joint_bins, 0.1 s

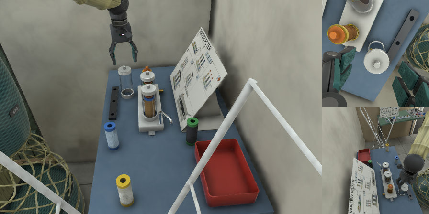R joints 147 -7 51 92 -24 -62 130, 607 244 205, 0 1 -100, -94 -33 0, 76. Torso joints 440. Camera 870 -713 721, -9 77 -63, 100 9 -3

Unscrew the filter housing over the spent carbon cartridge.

130 128 120 124 133 128 145 172 128
